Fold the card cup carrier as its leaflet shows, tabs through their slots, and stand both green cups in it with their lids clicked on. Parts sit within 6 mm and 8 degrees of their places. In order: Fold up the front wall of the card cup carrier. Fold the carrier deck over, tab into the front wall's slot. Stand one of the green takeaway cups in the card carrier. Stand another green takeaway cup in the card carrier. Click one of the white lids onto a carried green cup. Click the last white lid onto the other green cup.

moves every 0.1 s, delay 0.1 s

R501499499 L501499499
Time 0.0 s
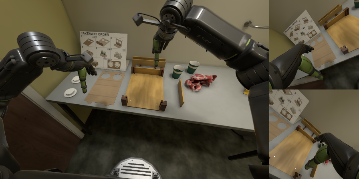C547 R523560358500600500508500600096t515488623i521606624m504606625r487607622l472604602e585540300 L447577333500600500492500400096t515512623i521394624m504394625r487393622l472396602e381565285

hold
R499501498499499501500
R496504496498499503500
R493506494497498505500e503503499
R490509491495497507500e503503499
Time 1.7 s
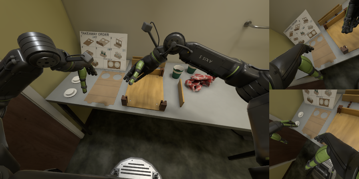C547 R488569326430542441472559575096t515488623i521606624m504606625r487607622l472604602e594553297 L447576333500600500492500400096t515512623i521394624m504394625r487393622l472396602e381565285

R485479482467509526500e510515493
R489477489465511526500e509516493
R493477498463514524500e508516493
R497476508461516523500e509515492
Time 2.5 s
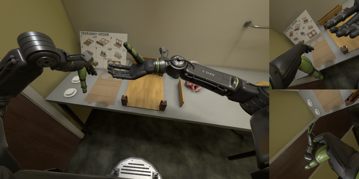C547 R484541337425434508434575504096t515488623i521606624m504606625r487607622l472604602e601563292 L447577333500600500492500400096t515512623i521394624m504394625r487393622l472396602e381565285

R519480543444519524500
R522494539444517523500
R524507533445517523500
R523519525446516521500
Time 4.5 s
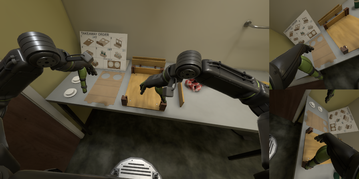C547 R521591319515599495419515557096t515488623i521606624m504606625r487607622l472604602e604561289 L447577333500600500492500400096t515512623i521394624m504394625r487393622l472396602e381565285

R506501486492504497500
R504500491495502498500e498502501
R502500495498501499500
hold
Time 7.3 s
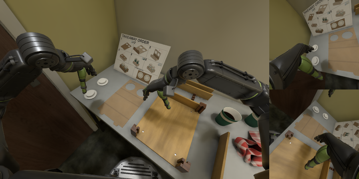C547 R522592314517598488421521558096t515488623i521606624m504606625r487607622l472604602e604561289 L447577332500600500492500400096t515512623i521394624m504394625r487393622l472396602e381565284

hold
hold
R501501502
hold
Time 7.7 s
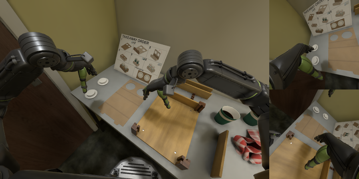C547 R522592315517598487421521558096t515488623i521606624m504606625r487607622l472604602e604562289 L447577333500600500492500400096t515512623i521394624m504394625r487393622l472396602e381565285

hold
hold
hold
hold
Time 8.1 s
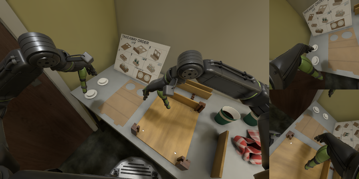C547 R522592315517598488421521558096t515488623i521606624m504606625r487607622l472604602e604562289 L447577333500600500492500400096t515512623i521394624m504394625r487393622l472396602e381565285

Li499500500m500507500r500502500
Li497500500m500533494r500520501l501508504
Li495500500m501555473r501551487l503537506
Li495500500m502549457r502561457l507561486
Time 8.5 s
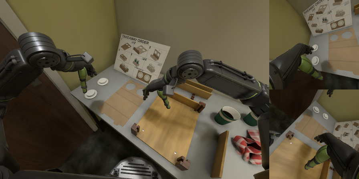C547 R522592315517598488421521558096t515488623i521606624m504606625r487607622l472604602e604562289 L447577333500600500492500400085t515512623i518395624m504430617r488420621l473410608e381565285

Lm502526462r502540448l506552460
Lm501508479r502514464l504525456
Lm500503492r501501488l500503472
Lm500500495r500500498l500500492
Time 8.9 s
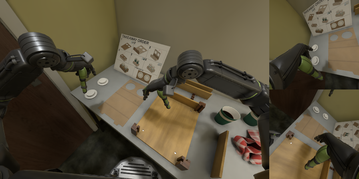C547 R522592315517598488421521558096t515488623i521606624m504606625r487607622l472604602e604562289 L447577333500600500492500400072t515512623i515395624m506457577r490460570l478461562e381565285

Lr500499496l500499496
hold
Lm500500499r500500498
Lr500500499
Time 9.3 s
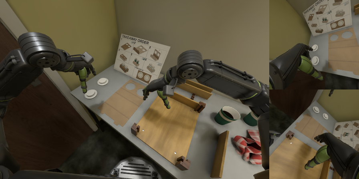C547 R522592315517598488421521558096t515488623i521606624m504606625r487607622l472604602e604562289 L447577333500600500492500400072t515512623i515395624m506456574r490460566l478461560e381565285

hold
Rt509505502i500504498m500501500
Rt540530500i501512494m500511498r500505499l500501500
Rt558560485i504528483m500526493r498515494l497504497
Rt546583464i505535474m500534486r497523488l493512491
Rt504585453i505528477m500527485r496525484l490517485
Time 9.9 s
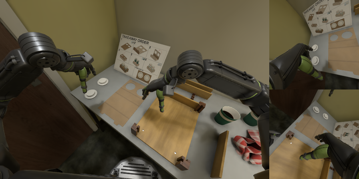C547 R522592315517598488421521558071t576545610i524630611m504633618r486622616l469608600e604562289 L447577333500600500492500400072t515512623i515395624m506456574r490460566l478461560e381565285

Rt482558465i502513487m501516488l492513488
Rt479529482m501509491r498514488l495506493
Rt490509495i500503496m500506494r499509492l497503496
Rt494502500i501503496l498503496
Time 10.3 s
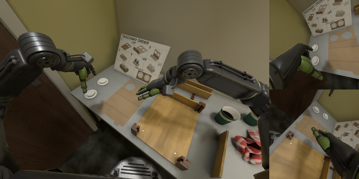C547 R522592315517598488421521558028t558603574i526641600m505650604r483644599l461619591e604562289 L447577333500600500492500400072t515512623i515395624m506456574r490460566l478461560e381565285

Rt497501500m500502499l499504495
Rm500502499r500501498
hold
hold
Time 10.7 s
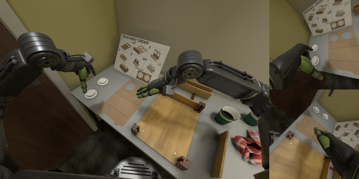C547 R522592315517598488421521558029t556604574i527641600m504653602r483645598l461620589e604562289 L447577333500600500492500400072t515512623i515395624m506456574r490460566l478461560e381565285

Rr500501498
hold
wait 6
R500510499 L502508496502507498500t500497501i500502501
R499523500 L504518493504514497500t500495501i500505501
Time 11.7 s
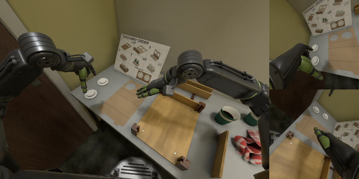C547 R522592315517598488421521558029t556604574i527641600m504653602r483642601l461620589e604563289 L447577333501600501490501400072t515512623i515395624m506456574r490460566l478461560e380566282

R498534501 L504522492505516496500
R497542503500499500500 L504521492505516496500t500496501i500508502
R495544504 L504520491505515496500t500490502i500513502m500500497r500500498l501500498
R494541504 L505521491505515496500t500496501i500504501m501500500r500501500l501500500
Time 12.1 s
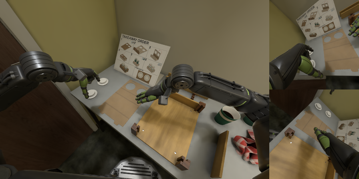C547 R521609317517598487421521557029t555604574i527641600m504653602r483642601l461620589e604572287 L449587330507600507467509406062t515506624i515403626m506456574r490460566l478461560e372567269

R495532503 L505521489505516496500t500489502i500509501m500500499r500500499l500500499
R497522502 L506520488504516496500t500500499i500499499m500500502r500500501l500500501
R499511501 L506520486504516496500
L507521485505516496500t500499498i500497498m500500501
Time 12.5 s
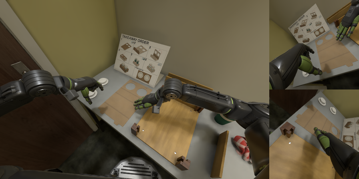C547 R519622318517598487421521557029t555604574i527641600m504653602r483642601l461620589e602578286 L451597325515598510446517417050t515498626i515410626m506456574r490460566l479461559e367562257

L507521484505516495500t500499499i500501498
L507520484505516495500t500497500i500504496
L507520484505516496500t500496496i500505494
L507521483505516496500t500492498i500504501
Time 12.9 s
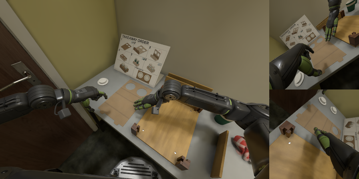C547 R519622318517598488421521557029t555604574i527641600m504653602r483642601l461620589e602578286 L454606319524596513429527435048t515497624i515412623m506456574r490460566l479461560e366557251

L507521482505516496500t500485500i501512500m500500497r500500498l500500498
L507521481505516497500t500500497i500504492m500501500r499500500l500501500
L508521481505516497500t500502493i500499492m500500501r500500501
L508521482505516496500t500501489i500496492r500500501l500500501
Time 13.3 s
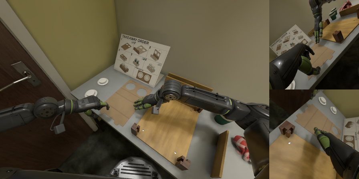C547 R519622318517598488421521557029t555604574i527641600m504653602r483642601l461620589e602578286 L457616311533594513418535455035t516488621i516421617m506457573r490460565l479461559e366558250

L508520482505516496500t499498491i500502492
L508519483505516496500t500496492
L505511489503510498500t500498499i500501500
Lt500494499i500505500m500500498r500500498l501500499
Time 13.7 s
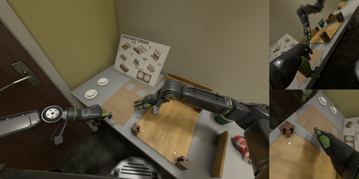C547 R519622318517598488421521557029t555604574i527641600m504653602r483642601l461620589e602578286 L461625303541591511412542477033t516486610i516421609m506456575r490460566l478461560e366564250

Lt499499500i500502499m500500499r500500499l501500500
Lt500496499i501505497m500500498r500500499l500500499
Lt501492496i501507496m500500497r500500497l500500497
Lt501501497i500498500m500500501r500500501l500500501
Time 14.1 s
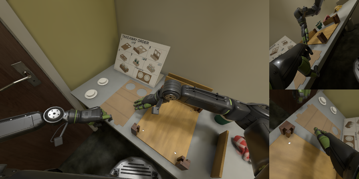C547 R519622318517598488421521557029t555604574i527641600m504653602r483642601l461620589e602578286 L461625303541591510412542478027t515482610i516426607m506456573r490460565l479461559e366564250

Li499495501
L501498499r500500502l500500502
hold
hold
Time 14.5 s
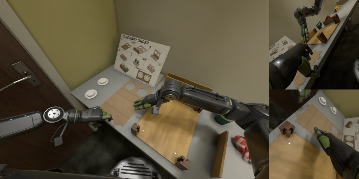C547 R519622318517598488421521557029t555604574i527641600m504653602r483642601l461620589e602578286 L461625303541591510412542478030t516484607i516423608m506456574r490460566l479461560e366563250

hold
R501509501
R501519503
R502521502
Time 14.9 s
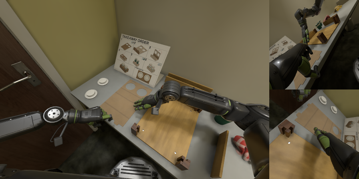C547 R519626319517598487421521557029t555604574i527641600m504653602r483642601l461620589e602580286 L461625303541591511412542478030t516484607i516422608m506456574r490460566l478461560e366563250

R503518501
R504514499
R503510497
R496506497500499500500m500499501
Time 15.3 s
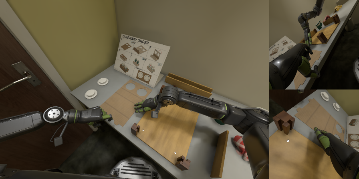C547 R520632320516598489421520558030t555604574i527641600m504656599r483642601l461620589e602583284 L461625303541591511412542478030t516484607i516422608m506456574r490460566l478461560e366563251

R487504498r500502497e489501509
R481503499m501497503r500502497
R481502499i499500500r500503496
R481502498m502496504
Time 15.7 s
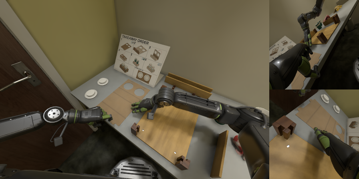C547 R513633320515598490420518558030t555604574i527641600m503656599r483642601l461620589e598584287 L461625303541591511412542478030t516484607i516422608m506456574r490460566l478461560e366563250

R481502498i500503496r500503495
R482502498r500503495
R483502498r500503494
R489502498i501503495m503496504
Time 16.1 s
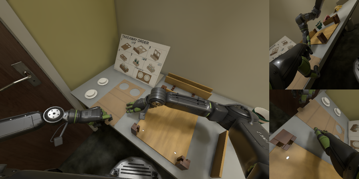C547 R505633320515598489420518558029t555604574i526641600m503655599r483645598l461620589e591585291 L461625303541591511412542478030t516484607i516422608m506456574r490460566l478461560e366564251

Ri501503494m503497504r500503496
Ri501503495m503495506r500500501
Ri500500499m503495507
Rm503496506 L501501499
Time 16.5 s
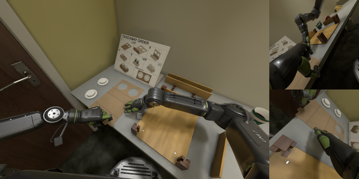C547 R503633320515598490420518558030t555604574i527641600m504655599r483646597l461620589e590585292 L461625303541591511412542478030t516484607i516422608m506456574r490460566l478461560e366563250

Rm503495506 L499512500500501500500
Ri500504495 L498524501
Rm503496504 L498527502
Ri500504494m503494506 L499524503
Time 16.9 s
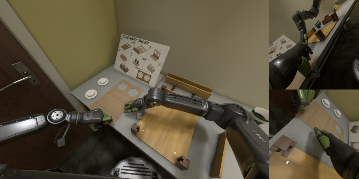C547 R503633320515598490420518558029t555604574i526641600m504655600r483645597l461620588e590585291 L460635304541591510412542479030t516484607i516422608m506456574r490460566l478461560e368569251

Ri500503496m503494507 L503515505
Ri500500499 L507507508500501500500
Rm503494508 L508501511
Ri501500500 L508498512
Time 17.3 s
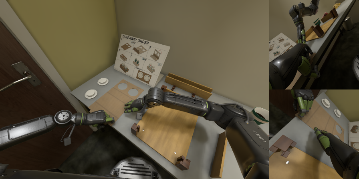C547 R503633320515598490420518558029t555604574i526640602m504655601r483645597l461621588e590585292 L462638307541590510412543479030t516484607i516422608m506456574r490460566l478461560e370576253

Ri501504495m503495506 L507492508
Rm503494507 L504487504500499501500
L503481503500497502500
L503478504499495503500
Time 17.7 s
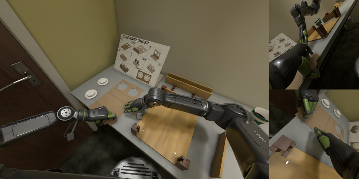C547 R503632320514598490420517558029t555604574i527641600m504654602r483645597l461621588e590585291 L464633310540591510412541478030t516484607i516422608m506456574r490460566l478461560e370575255

Rm503494505 L505480507498492505500
Rm503494506 L507482511498489506500
Rm503495505 L509483513497488507500
Ri500503496m503495504 L511486515496486507500
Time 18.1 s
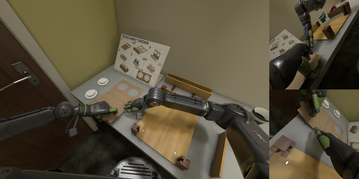C547 R503632320514599491420517558028t555604574i526641600m504652603r483645597l461621588e590585292 L466626314530595512413532464031t516485607i516422608m506456574r490460566l478461560e370572259

Ri501503495m503495503 L512489519496485508500t499498500
Ri501503495m503496502 L512493521496484508500
Ri501503495m503497502 L512497521496483507500t499498499
Ri501502495m503495504 L512500521495484507500t499498499
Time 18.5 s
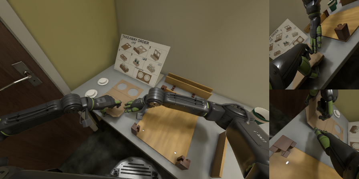C547 R503632320514599490420517558029t555604574i526642598m504654600r483645597l461621588e590585291 L470623323517598512421520442031t516485607i516422608m506456574r490460566l478461560e376579268

Ri501502495m503495504 L511503520495484507500
Ri501499498m504493506 L510507519495484506500t499498499
Ri501500500m504494505 L509510517495484505500
Ri500499503 L509513514495484505500
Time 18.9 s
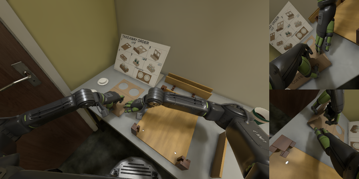C547 R504633320515598490421518558030t555604574i527643595m502653600r483645597l461621588e590585291 L473626331506600506436509424031t516485607i516422608m506456574r490460566l478461560e386588277

Ri499499503m506495506 L507516512495485504500
Ri499500501 L505518510495487504500
Rm506495507 L503514507497491503500
L501507503499496501500
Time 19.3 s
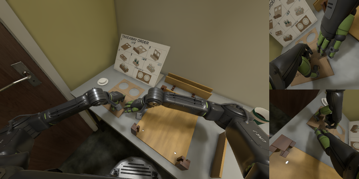C547 R503633320515598489421518558030t555604574i526644597m503654599r483645597l461621588e590585291 L475632335500600501451500413029t515483606i516422608m506456574r490460566l478461560e393595282

Rm506494507 L500502499
Rm506494507l500499500
Rm506493508 L500500499500500500500t500501500
hold
